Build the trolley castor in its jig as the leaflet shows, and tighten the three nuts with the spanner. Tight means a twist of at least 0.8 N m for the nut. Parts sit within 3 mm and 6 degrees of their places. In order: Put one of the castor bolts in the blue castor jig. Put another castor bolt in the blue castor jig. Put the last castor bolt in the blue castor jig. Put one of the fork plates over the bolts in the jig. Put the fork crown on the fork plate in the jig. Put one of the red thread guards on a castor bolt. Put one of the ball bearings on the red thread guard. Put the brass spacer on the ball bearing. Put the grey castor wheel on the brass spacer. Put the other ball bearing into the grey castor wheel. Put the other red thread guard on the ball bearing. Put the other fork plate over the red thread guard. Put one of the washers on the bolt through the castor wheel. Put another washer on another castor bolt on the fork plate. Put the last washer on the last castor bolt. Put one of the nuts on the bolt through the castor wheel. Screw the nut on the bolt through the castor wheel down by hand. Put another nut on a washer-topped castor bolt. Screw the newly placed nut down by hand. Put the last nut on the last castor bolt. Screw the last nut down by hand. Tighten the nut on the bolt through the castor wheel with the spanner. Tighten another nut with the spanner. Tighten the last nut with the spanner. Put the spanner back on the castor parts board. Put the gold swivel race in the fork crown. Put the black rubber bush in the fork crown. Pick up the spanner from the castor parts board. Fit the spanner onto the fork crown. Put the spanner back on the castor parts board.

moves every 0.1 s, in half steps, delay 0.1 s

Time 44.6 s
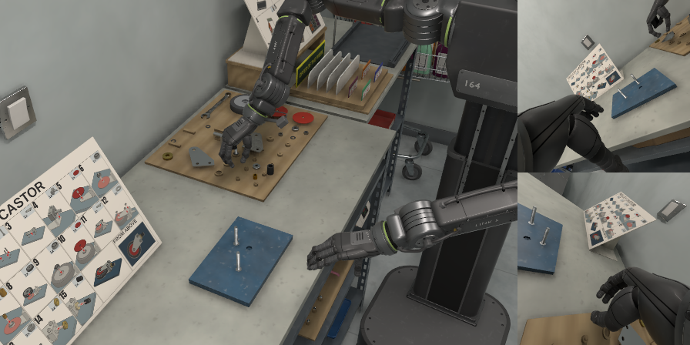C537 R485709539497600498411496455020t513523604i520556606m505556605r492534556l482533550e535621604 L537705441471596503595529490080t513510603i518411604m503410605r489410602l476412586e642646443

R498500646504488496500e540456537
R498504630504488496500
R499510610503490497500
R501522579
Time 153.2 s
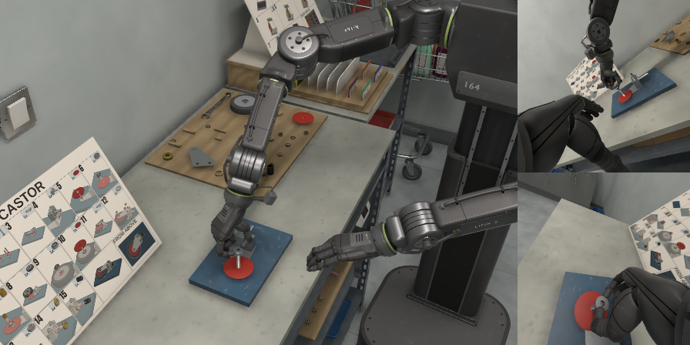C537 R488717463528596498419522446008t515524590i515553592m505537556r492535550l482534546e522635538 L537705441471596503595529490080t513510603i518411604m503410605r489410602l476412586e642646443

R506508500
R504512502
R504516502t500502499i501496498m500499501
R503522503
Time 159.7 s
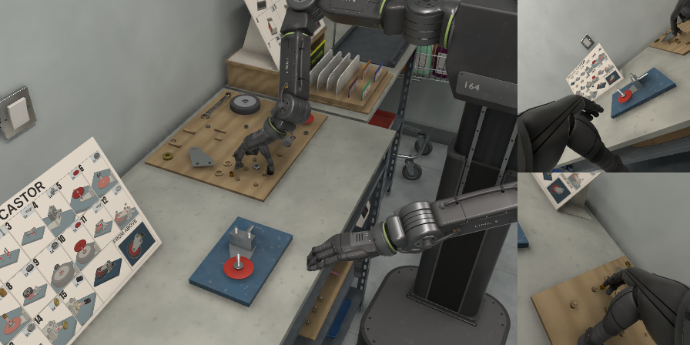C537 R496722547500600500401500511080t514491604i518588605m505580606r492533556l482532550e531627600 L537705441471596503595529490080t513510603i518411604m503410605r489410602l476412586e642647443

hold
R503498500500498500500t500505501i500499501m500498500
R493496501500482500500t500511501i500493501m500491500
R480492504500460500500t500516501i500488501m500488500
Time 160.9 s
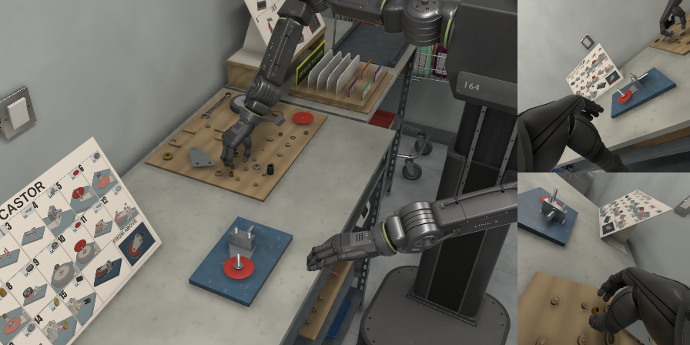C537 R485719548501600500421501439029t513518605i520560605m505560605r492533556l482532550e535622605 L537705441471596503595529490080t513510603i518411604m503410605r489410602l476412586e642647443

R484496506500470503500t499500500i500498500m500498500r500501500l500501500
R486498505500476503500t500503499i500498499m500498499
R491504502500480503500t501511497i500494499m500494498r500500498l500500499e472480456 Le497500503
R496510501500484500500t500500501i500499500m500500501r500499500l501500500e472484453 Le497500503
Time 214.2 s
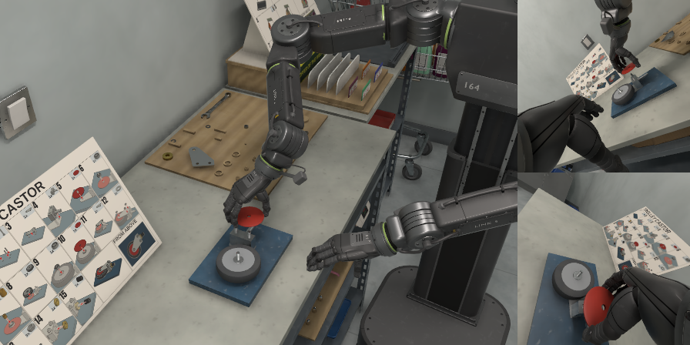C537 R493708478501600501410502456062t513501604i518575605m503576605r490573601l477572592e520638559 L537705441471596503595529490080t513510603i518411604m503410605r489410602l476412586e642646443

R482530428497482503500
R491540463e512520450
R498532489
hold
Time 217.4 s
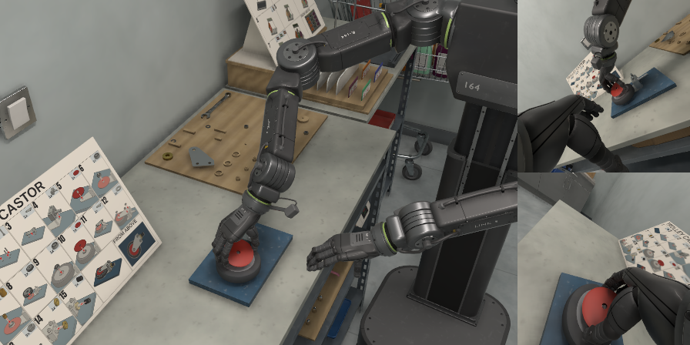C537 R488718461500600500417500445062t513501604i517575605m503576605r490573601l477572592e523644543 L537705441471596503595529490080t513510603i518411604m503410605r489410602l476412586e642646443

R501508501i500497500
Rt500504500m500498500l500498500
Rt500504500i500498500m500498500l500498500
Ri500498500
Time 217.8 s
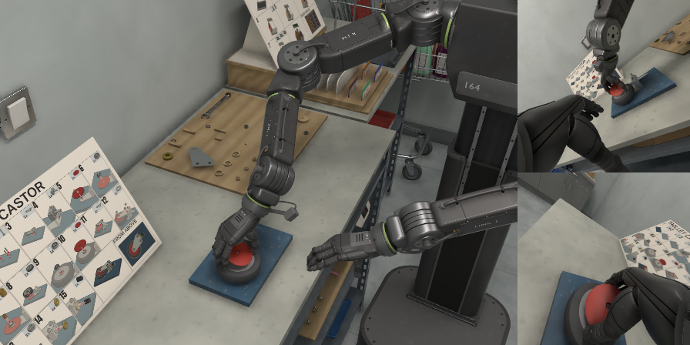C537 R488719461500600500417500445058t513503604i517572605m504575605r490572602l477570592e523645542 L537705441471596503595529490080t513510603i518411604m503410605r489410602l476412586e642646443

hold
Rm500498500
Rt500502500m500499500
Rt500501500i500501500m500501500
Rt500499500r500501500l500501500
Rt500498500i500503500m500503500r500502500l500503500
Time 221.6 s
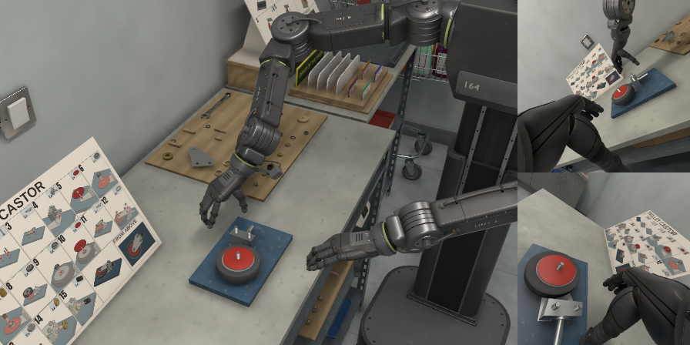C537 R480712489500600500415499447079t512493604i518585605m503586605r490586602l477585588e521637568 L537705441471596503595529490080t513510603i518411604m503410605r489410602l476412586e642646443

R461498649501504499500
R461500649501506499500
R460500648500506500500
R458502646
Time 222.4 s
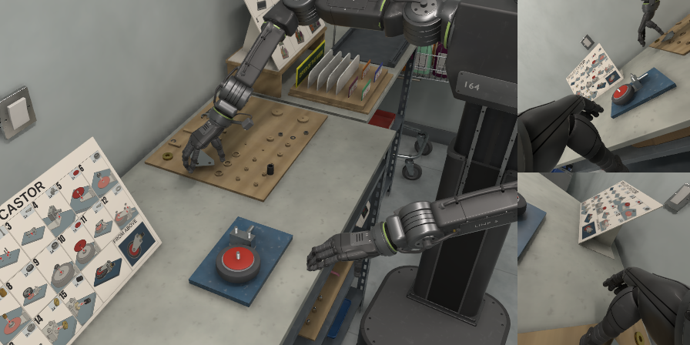C537 R464713541500600500412500452079t512493604i518585605m503586605r490586602l477585588e529625595 L537705441471596503595529490080t513510603i518411604m503410605r489410602l476412586e642646443

R468516627
R474528603
R481536573501502501500
R489542542
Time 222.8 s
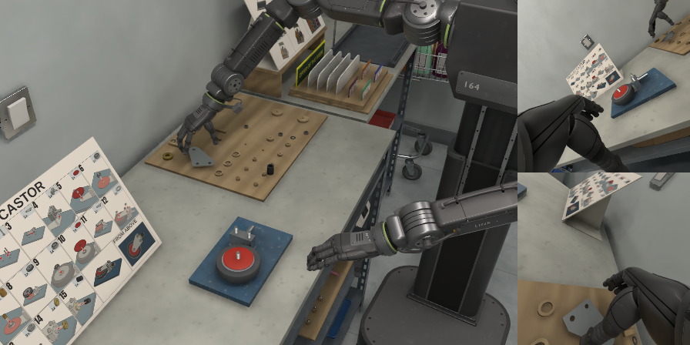C537 R458717564500600499411500454079t512493604i518585605m503586605r490586602l477585588e530624598 L537705441471596503595529490080t513510603i518411604m503410605r489410602l476412586e642646443

R494534521500502503500
R499520508
R503506503
hold
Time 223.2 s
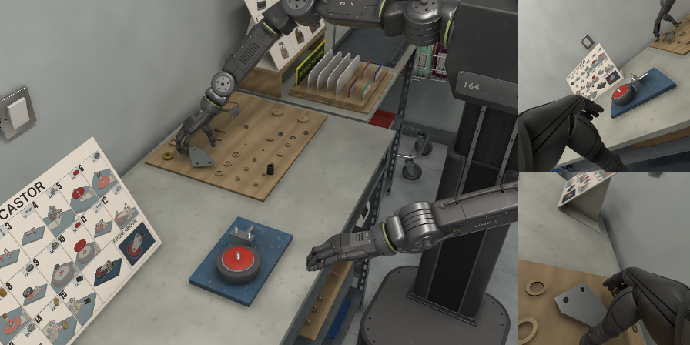C537 R456723570499600499411499455079t512493604i518585605m503586605r490586602l477585588e529628595 L537705441471596503595529490080t513510603i518411604m503410605r489410602l476412586e642646443

hold
hold
Rm500499500
Rt500499500i498501499m500487499r500493501l500499500
Rt500498500i497503499m500463486r500470495l501483505
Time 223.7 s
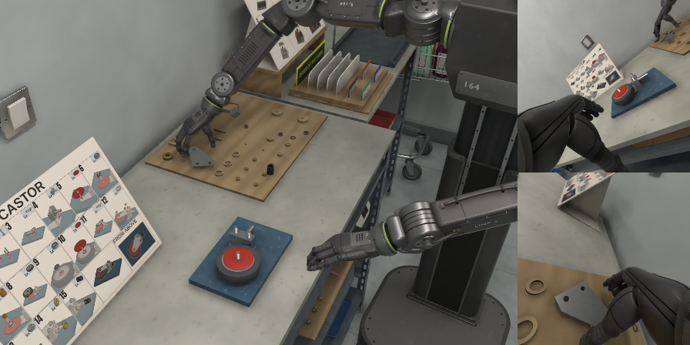C537 R456723570499600499411499455079t512493604i518585605m503586605r490586602l477585588e529628595 L537705441471596503595529490080t513510603i518411604m503410605r489410602l476412586e642646443

Rt500497499i496504498m501458470r501454477l504459496
Rt500497499m502469462r502459457l506453473
Rm502487473r502480464l504469459
Rr501495481l501493468
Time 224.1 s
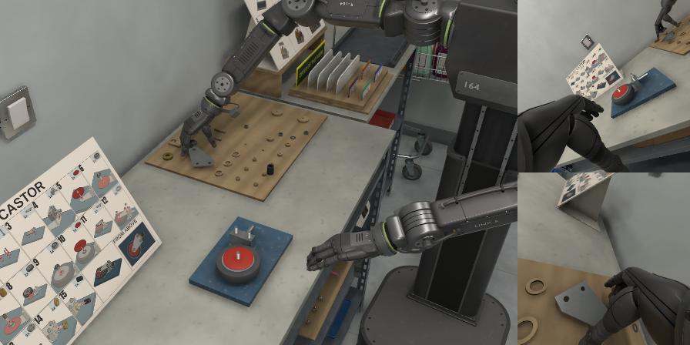C537 R456723570499600499411499455060t512490603i514586605m504540576r491538578l481540583e529628595 L537705441471596503595529490080t513510603i518411604m503410605r489410602l476412586e642646443

Rm500499496
Rr500500498
Rr500500496l500500498
hold
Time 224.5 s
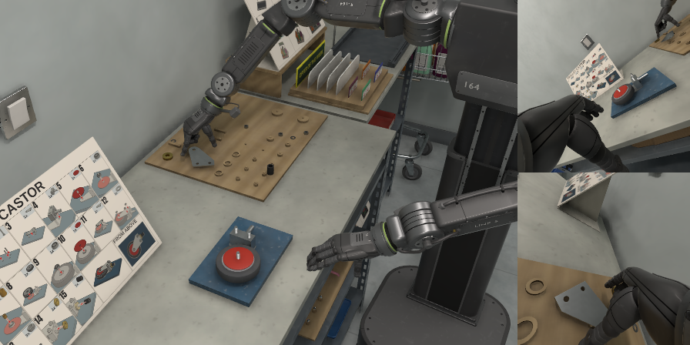C537 R456723570499600499411499455059t512489603i513585605m505536563r492533559l482533551e529628595 L537705441471596503595529490080t513510603i518411604m503410605r489410602l476412586e642646443

Rr500500498
hold
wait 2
R499500499503500500500t500509501i499495500
R497506500t500512497i499489493
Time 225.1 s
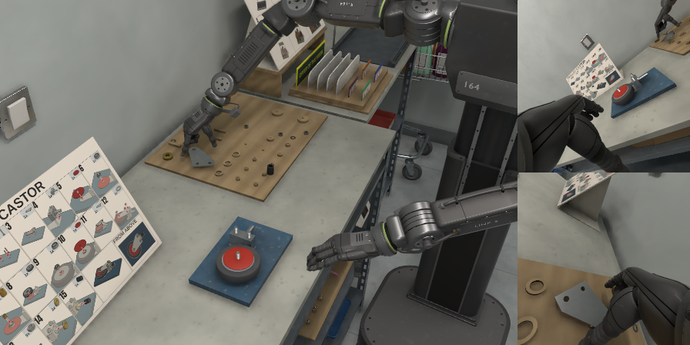C537 R456723570499600499411499455058t512490603i513585605m505536563r492533556l482533550e529628595 L537705441471596503595529490080t513510603i518411604m503410605r489410602l476412586e642646443

R499510499t500515491i500490491
R501514501t500507492i500493487e496518490 Le496502504
R501516501500500500500t500504494i500499494e499522493 Le496502504
R501516504t500504499i500498500e500526494 Le497500503
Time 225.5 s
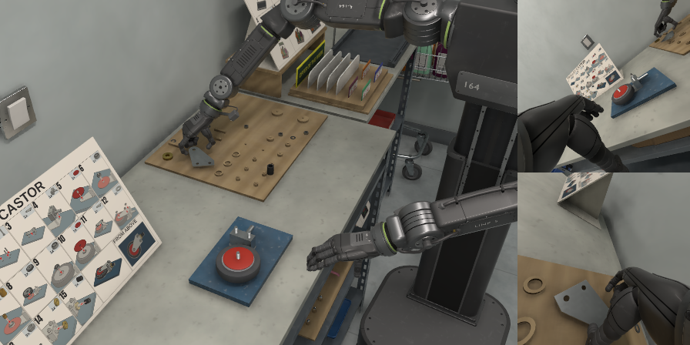C537 R455726570500600501410500456036t513505596i512571595m505536563r492533556l482533550e528630593 L537705441471596503595529490080t513510603i518411604m503410605r489410602l476412586e642646443

R501518504t500501498i500500499e503530497
R503520503t500502499i500498499
R502520506t500506499i501494498m500500498r500500498l500500498
R503514503t500499500i500502500m500500499r500500499l501500500
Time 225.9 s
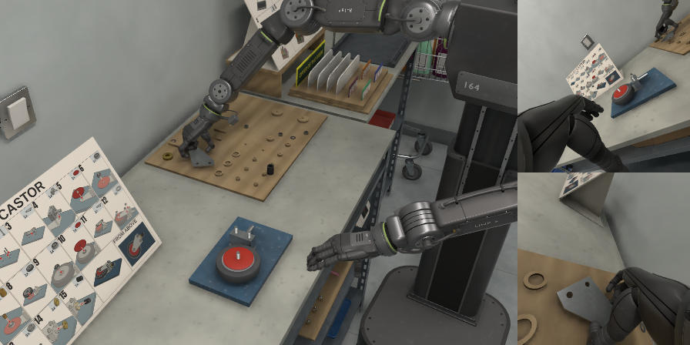C537 R455729570500600501411500455033t513508594i512570594m505536563r492533555l482533550e528633592 L537705441471596503595529490080t513510603i518411604m503410605r489410602l476412586e642646443

R504510502t500498499i500503500m500500501r500500501l500500501
Rm500500501l500500501
hold
hold
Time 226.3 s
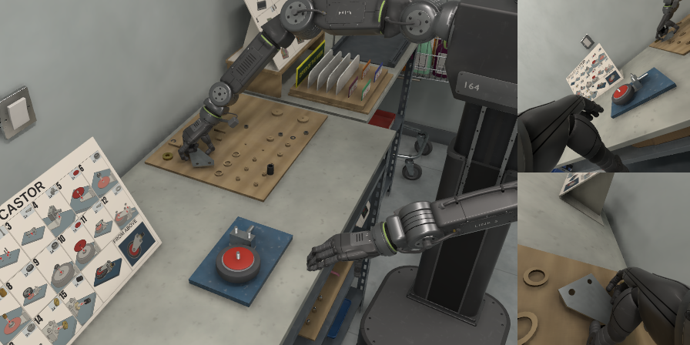C537 R455731570500600501410500455034t513507593i513571594m505536562r492533556l482533550e528636592 L537705441471596503595529490080t513510603i518411604m503410605r489410602l476412586e642646443

hold
Rt500504497i500497497
Rt501506497i501495497
hold
Rt501505499i501495500
Rt500501500i500499500r500500499
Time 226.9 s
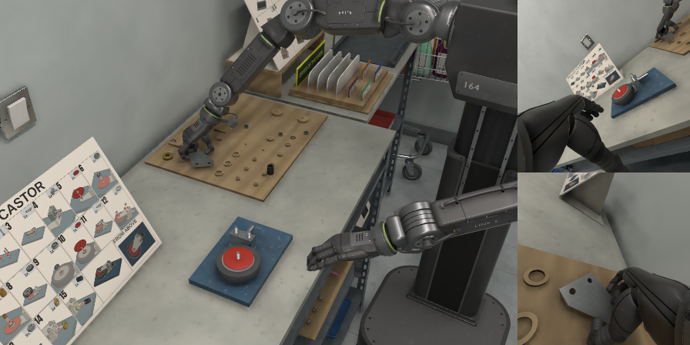C537 R455731570500600501411500455027t513512591i513568591m505536562r492533556l482533550e528636592 L537705441471596503595529490080t513510603i518411604m503410605r489410602l476412586e642646443

Rt500504499i500496499m500500499r500501498l500500499
Rt500508499i500492498m500500497r500500497l501500498
Rt501509499i501491498
Rt501505499i501495499m500500497r500500498l501500498
Rt500504499i500496499m500500497r500500498l500500498
hold
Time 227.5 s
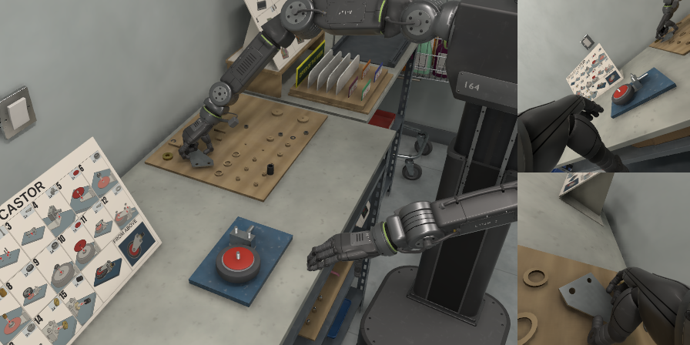C537 R455731570499600501410500455025t513514591i513566591m505537559r492534553l483533547e528636592 L537705441471596503595529490080t513510603i518411604m503410605r489410602l476412586e642646443

Ri500496500r500501499l500501499
hold
hold
hold
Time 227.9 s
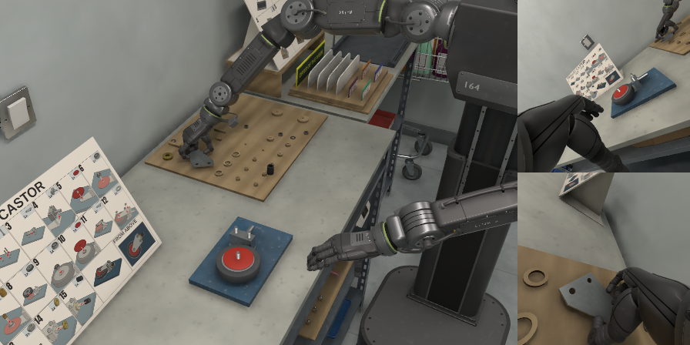C537 R455731570499600501410500455025t513514590i513566591m505536557r492534551l482534546e528636592 L537705441471596503595529490080t513510603i518411604m503410605r489410602l476412586e642646443

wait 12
Re504514504
hold
Re509516510
Re509518510
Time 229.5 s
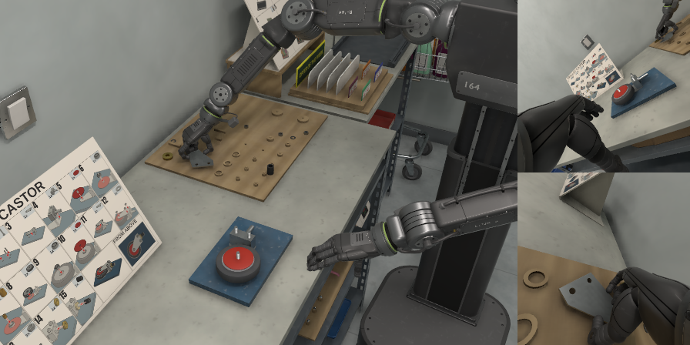C537 R455731570499600501411500455025t513514590i513566591m505536557r492534551l482534546e528637592 L537705441471596503595529490080t513510603i518411604m503410605r489410602l476412586e642646443

Re512522513
Re515524514
Re516528515
Re520534517
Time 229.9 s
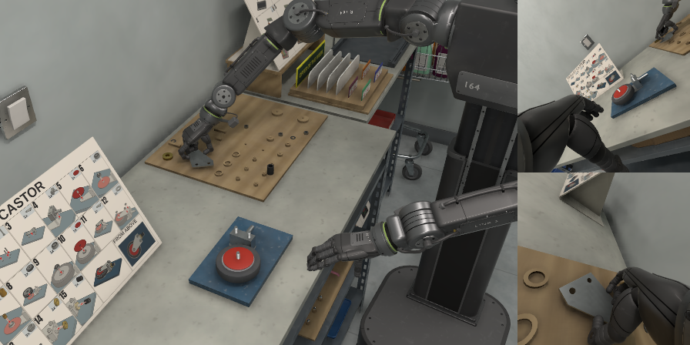C537 R455731570499600500411500455025t513514590i513566591m505536557r492534551l482534546e530639595 L537705441471596503595529490080t513510603i518411604m503410605r489410602l476412586e642646443

Re524542519
Re530552519
R503500503e534564515
Re539574508
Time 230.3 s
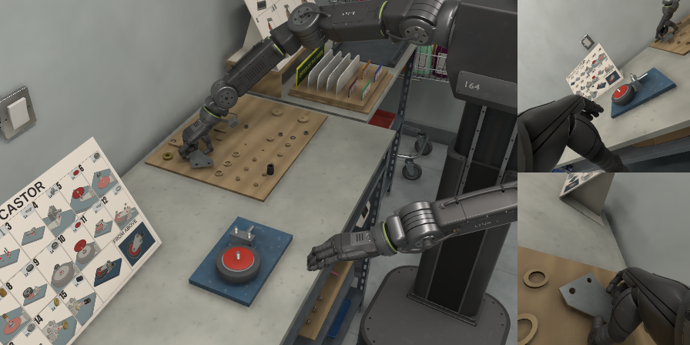C537 R455731570499600500411500455025t513514590i513566591m505536557r492534551l482534546e534645598 L537705441471596503595529490080t513510603i518411604m503410605r489410602l476412586e642646443

Re541582498
Re542586487
R504498504e534574481
R504492504e522544486
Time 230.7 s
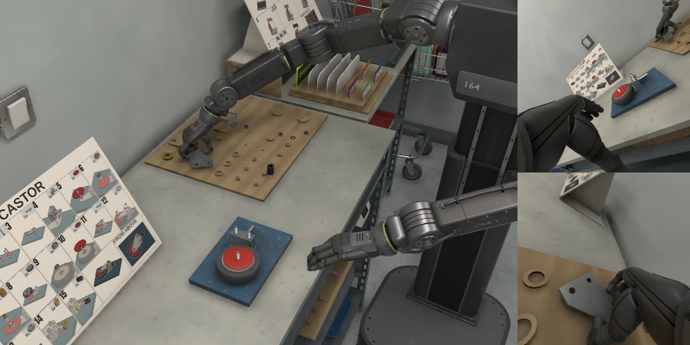C537 R454731570500600500411500455025t513514590i513566591m505536557r492534551l482534546e541658599 L537705441471596503595529490080t513510603i518411604m503410605r489410602l476412586e642646443

R504484502
R504472502
R507464499500502500500t501505499i501495498r500500499
R510456496500506500500
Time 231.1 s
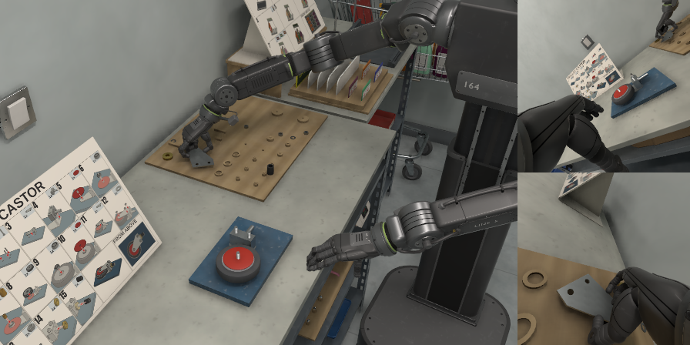C537 R455729570500600501411500455024t513514590i513566592m505536557r492534551l482534546e544663599 L537705441471596503595529490080t513510603i518411604m503410605r489410602l476412586e642646443

R519454494500508500500t501506499i501493498m500501498r500501498l500500499
R532458491500510500500
R549468489500510500500t501508499i501491498l500500498
R562482485500512500500t501509499m500500498r499501498l500501498
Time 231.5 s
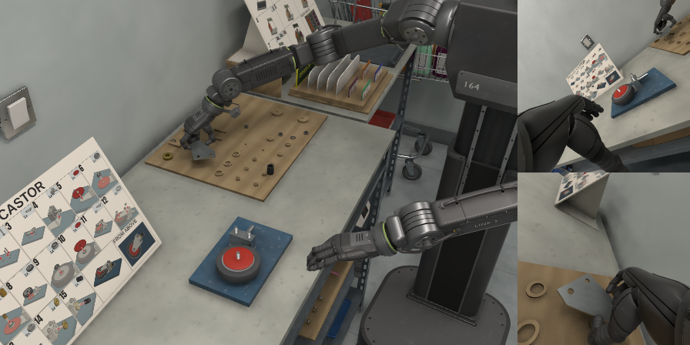C537 R457722569500600501409500459024t513514590i513566591m505537556r492535549l482534545e547660604 L537705441471596503595529490080t513510603i518411604m503410605r489410602l476412586e642646443

R575494482500514500500
R581500477499514499500
R582504475499514499500i501490496m500500499
R584506477499514499500
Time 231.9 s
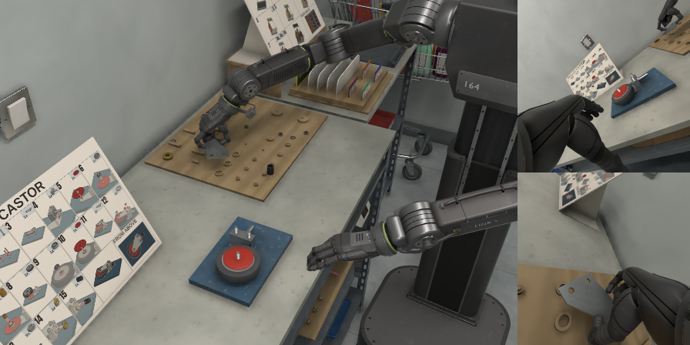C537 R469720566499600501406500467024t513515591i513566592m505537554r491536548l482535543e556662610 L537705441471596503595529490080t513510603i518411604m503410605r489410602l476412586e642646443

R584506477500514500500
R585502476500514500500
R585500473499516499500
R587500474499516499500
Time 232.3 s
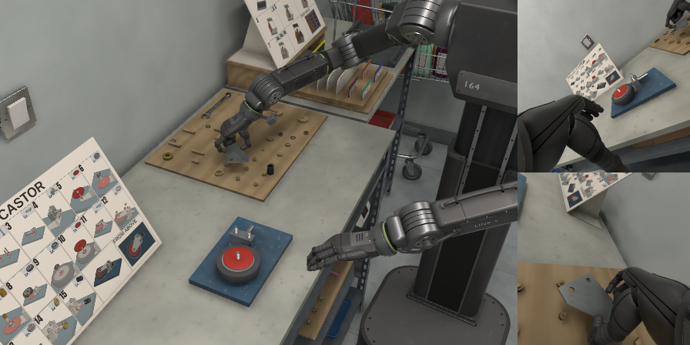C537 R483721562499600501403500475024t513515591i513565592m505537553r491536548l482535543e567668612 L537705441471596503595529490080t513510603i518411604m503410605r489410602l476412586e642646443

R587502474499514499500
R587504474500514500500
R584504474500514500500e554526495
R582504475499514499500e553524493
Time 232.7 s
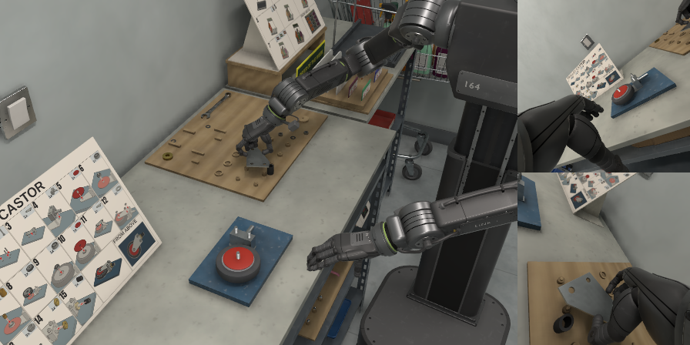C537 R498721558499600501401500485024t513515591i513565592m505537553r491536548l482535543e578674612 L537705441471596503595529490080t513510603i518411604m503410605r489410602l476412586e642646443

R581504477499514499500e553522491
R582504475499516499500e556522485
R581504477500516500500
R577504475500514500500
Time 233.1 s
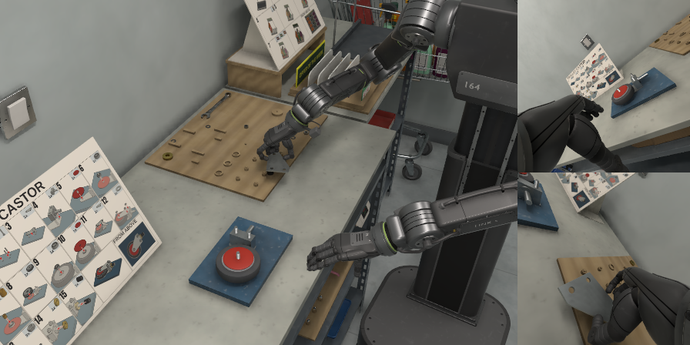C537 R513722553500600500400500494024t513515591i513565592m505537553r491536548l482535543e588678611 L537705441471596503595529490080t513510603i518411604m503410605r489410602l476412586e642646443

R569510479500512500500
R559520482499512499500
R546532489499510499500
R530540495499510499500
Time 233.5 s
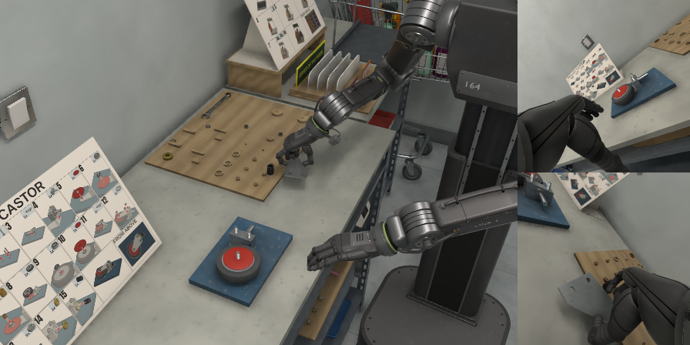C537 R525724549499600500400499502024t513515591i513565592m505537553r491536548l482535543e598682607 L537705441471596503595529490080t513510603i518411604m503410605r489410602l476412586e642646443

R517542498
R509536498500504500500
R506530500e502506493
R501520501e497504497
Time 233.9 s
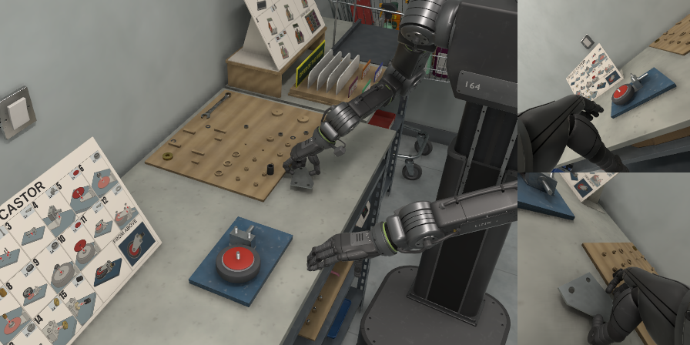C537 R529731549500600500400500507024t513515591i513565592m505537553r491536548l482535543e603684604 L537705441471596503595529490080t513510603i518411604m503410605r489410602l476412586e642646443

R501512501e497502500
Re499502499
hold
hold
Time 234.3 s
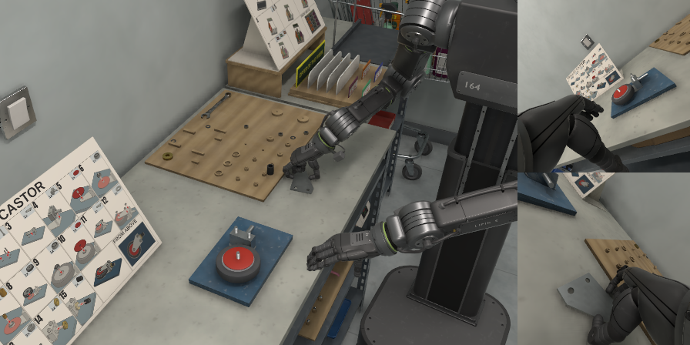C537 R528734549500600500400500507024t513515591i513565591m505537553r491536548l482535543e603684604 L537705441471596503595529490080t513510603i518411604m503410605r489410602l476412586e642646443

Rt501505499i501495499
Rt500501500i500499500
Rt500499500i500501500
Rt500498500i500502500
R501500501t499497500i500503500
Rt500496501i500504501m500500501r500500501l500500501
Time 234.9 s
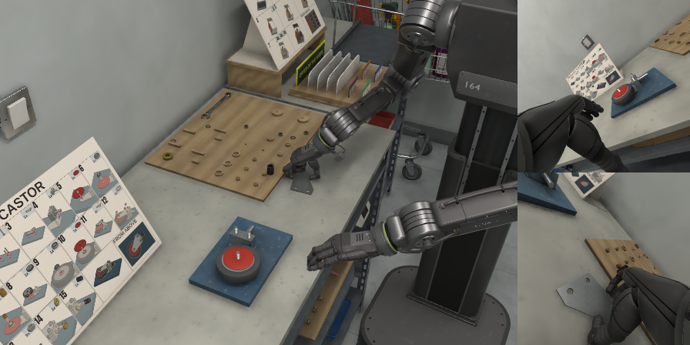C537 R529735549500600500400500507025t513514591i513566591m505537553r491536548l482535543e603684604 L537705441471596503595529490080t513510603i518411604m503410605r489410602l476412586e642646443

Rt500494503i500505503m500499505r500500503l500500502
Ri499504503m500500505r500498505l501498504
Rt500495502m500500505r500499503l500499503
Rt501496501m500500505l500500502
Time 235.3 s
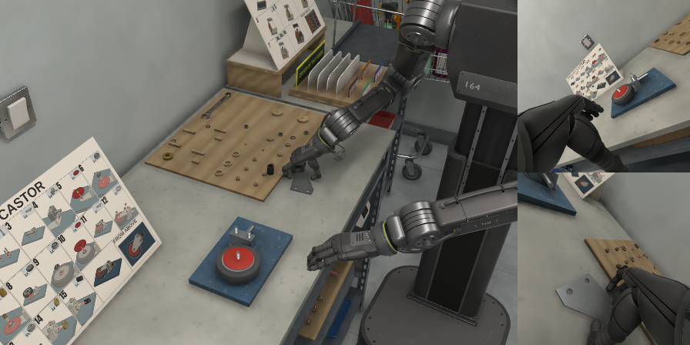C537 R528734549500600500400500507032t512509593i513571594m505537557r491535551l482534546e603684604 L537705441471596503595529490080t513510603i518411604m503410605r489410602l476412586e642646443

Rt501496501i500502501r500500502l500500501
Rl500500501
R504504502l500500501
Ri500502501r500500501l501500501
Rr500500501
Ri500502501
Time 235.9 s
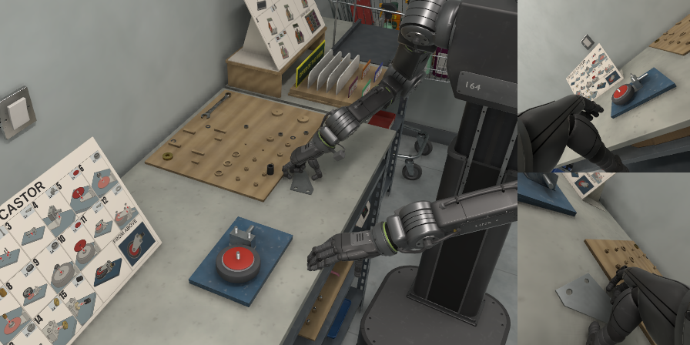C537 R529734549500600500400500507036t513506594i513572594m505537562r491534554l482534549e603684604 L537705441471596503595529490080t513510603i518411604m503410605r489410602l476412586e642646443

R501498501l500500501
R503488503500496500500r500499501
R501480501500482500500t501499500l500499501
R501480501500458500500t500501499i500499499
R503486500500438500500t499502499e449434572
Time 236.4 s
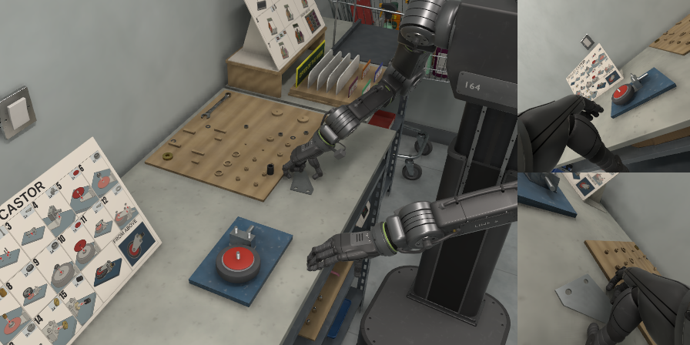C537 R529733549500600500400500503038t513505594i513574595m505537562r491534555l482533550e602683605 L537705441471596503595529490080t513510603i518411604m503410605r489410602l476412586e642646443

R504492502500428500500e434418579
R503494500500426500500e420410573
R503496500499426499500
R503496497499424499500e408404550
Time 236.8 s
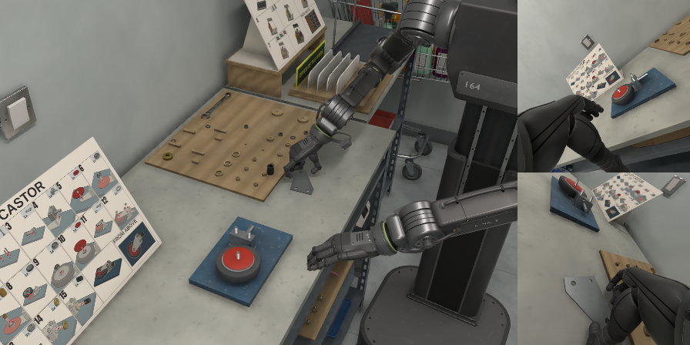C537 R528731549500600501407500464035t513506593i513572594m505537562r491534556l482533550e592670618 L537705441471596503595529490080t513510603i518411604m503410605r489410602l476412586e642646443

R503494497499424499500e414414533
R503494500499424499500e417420520
R503494500500426500500e426434510
R500494500500426500500e442456501
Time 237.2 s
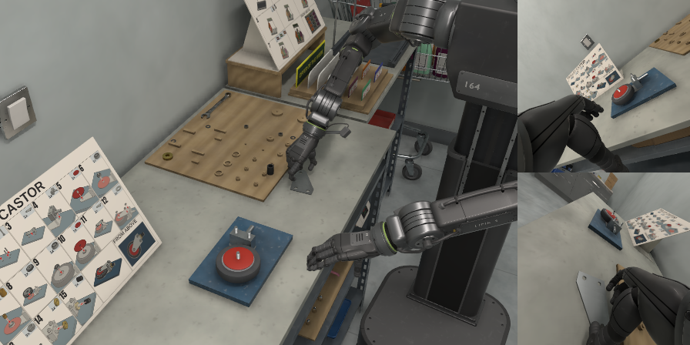C537 R529731549501600501432501426035t513507593i513572594m505537562r491534556l482533550e577655625 L537705441471596503595529490080t513510603i518411604m503410605r489410602l476412586e642646443

R500494500500426500500e455474494
R499492499497426500500e460486490
R501494499497426500500e470504487
R501492499497424500500e487528482
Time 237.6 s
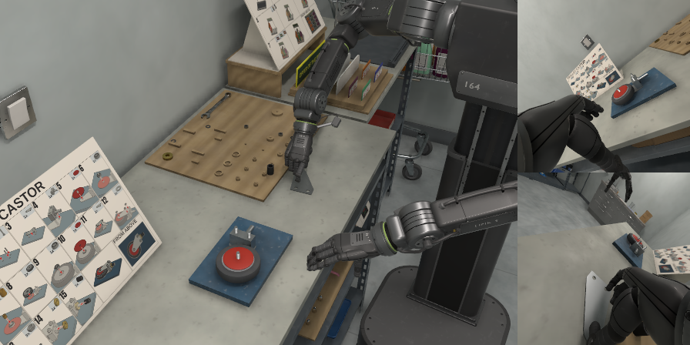C537 R528730549500600502472502404035t513507593i513572594m505537562r491534556l482533550e568649625 L537705441471596503595529490080t513510603i518411604m503410605r489410602l476412586e642646443

R504492499500424500500e497550476
R504492499500424500500e495558470
R503494497500424500500e475540469
R503494497499424499500
